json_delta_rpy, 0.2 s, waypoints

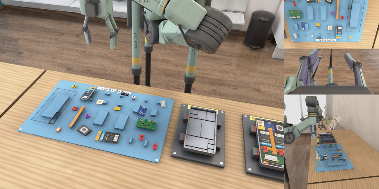R 465 -152 1056, 0 0 -100, 0 -100 0, 76. Camera 1107 159 1433, -73 -20 -66, -26 97 0

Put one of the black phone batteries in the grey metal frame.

{"arm": {"position": {"x": 39.3, "y": 36.9, "z": -17.0}, "rotation": {"roll": 0.2, "pitch": -0.2, "yaw": 0.1}}}
